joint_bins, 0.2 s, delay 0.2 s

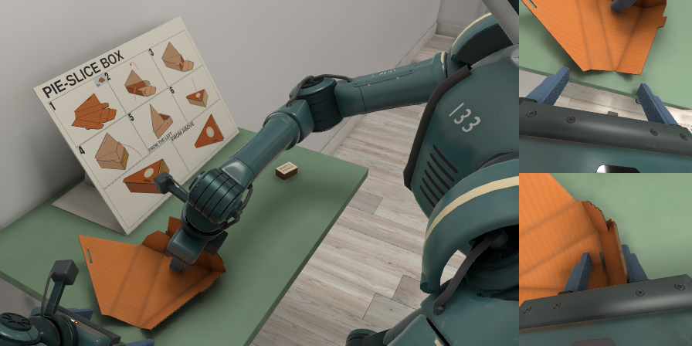R joints 68 3 -87 83 -139 98 82, 492 22 22, 41 -23 -88, -10 -97 20, 45. L joints 40 32 -26 69 86 -94 96, 515 203 23, -8 -71 -70, -99 13 -2, 103. Torso joints 359. Base. Camera 171 562 635, 27 -77 -58, -94 -34 1

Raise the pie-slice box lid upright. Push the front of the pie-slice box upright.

128 128 128 128 128 128 128 103 128 128 128 128 128 128 128 240 128 128 128 128
